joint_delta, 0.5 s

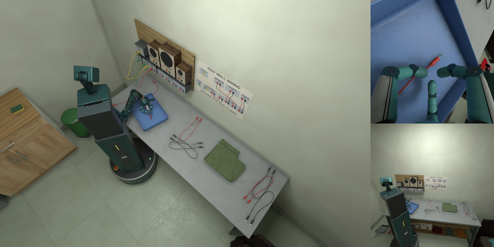R joints 58 8 130 -19 -107 150, 151 -317 51, -52 -10 -85, -58 76 27, 22, tips 0 -19 137, 17 10 137, -16 10 137. Torso joints 555. Base. Camera -979 -355 1620, 50 -14 -86, -29 -96 0

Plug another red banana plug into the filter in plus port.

R542443481539590472501i500500500m500500500 B500500500
